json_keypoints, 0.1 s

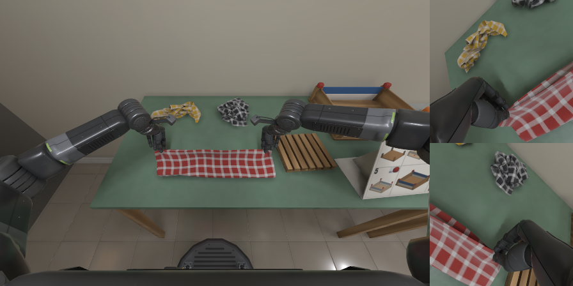R 475 -213 97, -30 0 -95, 95 0 -30, 0, tips 16 36 125, 22 51 126, 6 49 126, -13 47 122, -27 49 110. L 476 224 98, -30 0 -95, -95 1 30, 0, tips 15 -38 125, 22 -51 126, 5 -49 126, -12 -47 122, -27 -49 109. Base. Head 0 50. Camera 70 0 620, 64 0 -77, 0 -100 0
{"right": {"points": [511.0, -213.1, 211.4, 465.3, -212.7, 100.0, 484.4, -212.7, 94.0], "thumb": [16.0, 36.4, 125.2], "index": [21.8, 51.0, 125.8], "middle": [6.5, 49.3, 126.5], "ring": [-13.0, 47.2, 121.6], "little": [-27.1, 49.0, 109.5]}, "left": {"points": [512.4, 223.3, 212.1, 466.8, 223.7, 100.6, 485.9, 223.6, 94.6], "thumb": [15.4, -37.8, 125.0], "index": [21.7, -51.0, 125.9], "middle": [4.7, -49.0, 126.4], "ring": [-12.4, -46.8, 121.6], "little": [-27.4, -49.0, 109.3]}, "base": [0.0, 0.0, 0.000], "head": [-0.001, 0.874]}

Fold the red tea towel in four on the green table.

{"right": {"points": [527.5, -213.4, 197.9, 477.8, -212.9, 88.2, 496.6, -212.9, 81.5], "thumb": [20.5, 76.1, 104.5], "index": [18.8, 30.5, 115.4], "middle": [4.7, 36.6, 119.9], "ring": [-13.0, 47.1, 121.7], "little": [-27.2, 49.8, 109.5]}, "left": {"points": [528.0, 223.3, 198.7, 478.5, 223.7, 89.0, 497.4, 223.5, 82.3], "thumb": [20.4, -76.4, 104.6], "index": [19.2, -29.7, 115.1], "middle": [5.0, -36.2, 119.3], "ring": [-12.4, -47.5, 121.6], "little": [-27.2, -49.1, 109.3]}, "base": [0.1, -0.1, 0.000]}
